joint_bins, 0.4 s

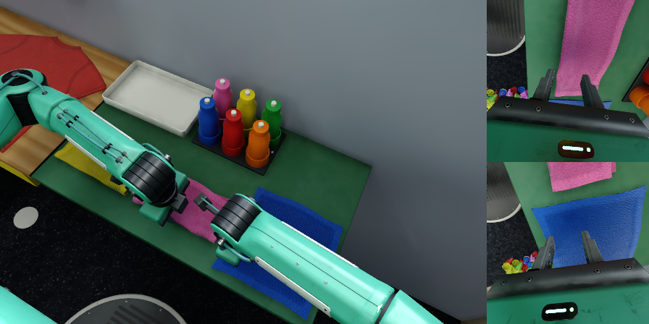R joints 106 54 -117 133 -101 71 -10, 440 -221 95, 13 1 -99, 99 0 13, 44. L joints 77 13 -86 115 71 -97 9, 442 -47 96, 15 -1 -99, 99 0 15, 44. Torso joints 592. Base. Camera 223 -311 841, 47 21 -86, 46 -89 4

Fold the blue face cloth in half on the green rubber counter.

128 127 128 128 128 128 129 103 128 129 128 129 128 128 128 103 128 129 42 128
